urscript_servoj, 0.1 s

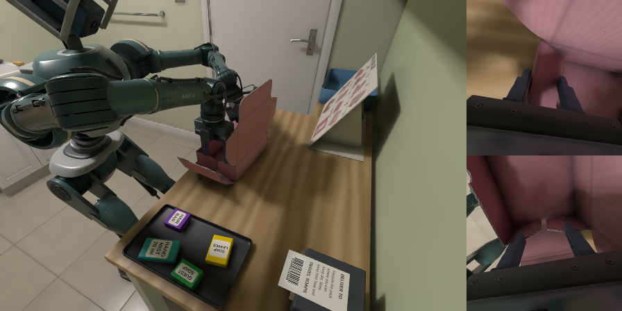R joints 111 19 -112 95 109 -75 -3, 452 -50 77, 1 0 -100, 95 -31 1, 68. L joints 88 45 -92 109 65 -68 52, 531 140 59, 48 -15 -86, -30 -95 0, 47. Torso joints 284. Base. Camera 643 -589 509, -20 77 -61, 97 23 -2
servoj([1.9346, 0.3370, -1.9526, 1.6592, 1.8966, -1.3029, -0.0460]) # right
rq_move(98) # right
servoj([1.5387, 0.7801, -1.6007, 1.8979, 1.1301, -1.1782, 0.9010]) # left
rq_move(146) # left
set_torso([0.284])
set_base([0.000, 0.000, 0.0000])

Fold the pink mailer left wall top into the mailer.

servoj([1.9213, 0.3350, -1.9626, 1.6590, 1.8883, -1.2919, -0.0452]) # right
rq_move(96) # right
servoj([1.4812, 0.8174, -1.6197, 1.9306, 0.9873, -1.0920, 0.9512]) # left
rq_move(176) # left
set_base([0.000, 0.000, -0.0001])
